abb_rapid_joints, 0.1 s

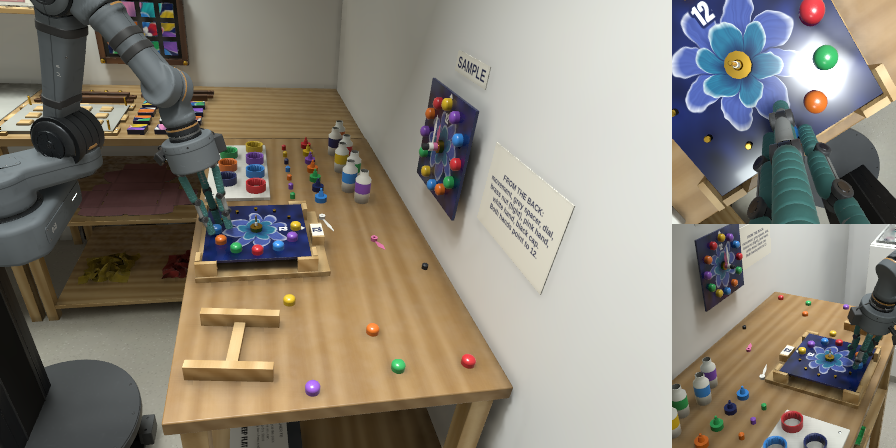R joints -39 59 5 135 -7 28 -36, 476 -9 53, 25 -9 -96, 13 -98 13, 28. Torso joints 644. Camera 551 -884 591, 18 83 -52, 98 -17 6
MoveAbsJ [-39.1,59.3,5.0,135.2,-7.0,28.3,-36.2], vmax, fine, tool0;
g_MoveTo 28.2;
Set_torso [644.5];

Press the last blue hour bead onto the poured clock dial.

MoveAbsJ [-39.3,59.4,7.3,135.7,-6.6,25.4,-35.1], vmax, fine, tool0;
g_MoveTo 19.0;
Set_torso [643.4];
